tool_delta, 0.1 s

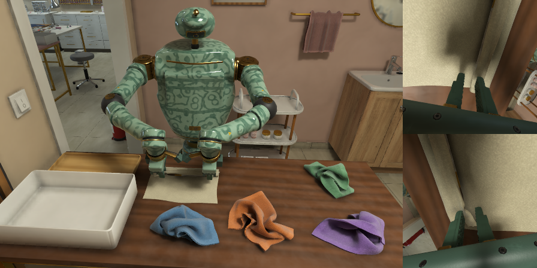R -152 650 801, 3 94 35, -7 35 -94, 20. L 32 648 787, 2 94 34, 6 -34 94, 20. Base. Camera 686, 0 51 86, 100 0 0

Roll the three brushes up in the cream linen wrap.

R500506492485500500507 L499494492515500500507 B500500500
